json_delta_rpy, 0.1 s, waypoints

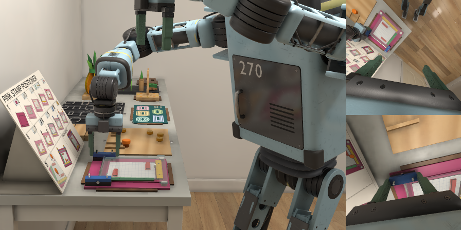R 422 -340 855, 0 0 -100, -87 50 0, 69. L 430 -43 1229, 0 0 -100, 0 100 0, 110. Base. Camera 979 879 1325, -54 -81 -25, -84 55 4

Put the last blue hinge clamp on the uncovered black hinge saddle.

{"right": {"position": {"x": -0.5, "y": -0.7, "z": -0.3}, "rotation": {"roll": 0.0, "pitch": 0.5, "yaw": -0.4}, "grip": 0.59}, "left": {"position": {"x": 0.4, "y": -0.1, "z": -0.3}, "rotation": {"roll": 0.0, "pitch": 0.1, "yaw": 0.1}}, "base": {"forward": 0.1, "left": 0.1, "turn_left": 0.0}}
